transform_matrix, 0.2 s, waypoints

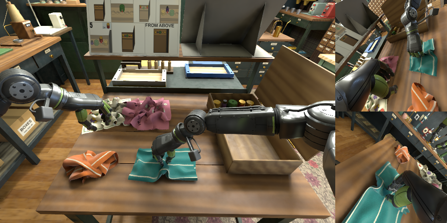R 432 25 16, 1 -1 -100, -3 100 -1, 0, tips 15 35 124, 23 50 126, 5 49 126, -13 47 121, -28 49 110. L 469 233 176, 7 -7 -100, -63 77 -10, 26, tips 16 -26 124, 21 -67 126, 4 -67 125, -13 -68 122, -28 -70 109. Base. Head 0 40. Camera 108 15 539, 76 -1 -65, 0 -100 1
right matrix: -0.999 -0.029 0.015 0.432 -0.029 1.000 -0.009 0.025 -0.015 -0.009 -1.000 0.016; gripper: 0.000; thumb: 0.015 0.035 0.124; index: 0.023 0.050 0.126; middle: 0.005 0.049 0.126; ring: -0.013 0.047 0.121; little: -0.028 0.049 0.110
left matrix: -0.775 -0.628 0.067 0.469 -0.632 0.772 -0.068 0.233 -0.009 -0.095 -0.995 0.176; gripper: 0.026; thumb: 0.016 -0.026 0.124; index: 0.021 -0.067 0.126; middle: 0.004 -0.067 0.125; ring: -0.013 -0.068 0.122; little: -0.028 -0.070 0.109
base: 0.000 0.000 0.000
head: -0.001 0.699

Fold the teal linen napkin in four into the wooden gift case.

right matrix: -0.999 -0.031 0.012 0.431 -0.031 0.999 -0.012 0.023 -0.011 -0.013 -1.000 0.019; thumb: 0.019 0.065 0.111; index: 0.019 0.034 0.118; middle: 0.005 0.039 0.121; ring: -0.013 0.048 0.121
left gripper: 0.027; middle: 0.004 -0.067 0.126; little: -0.028 -0.069 0.109
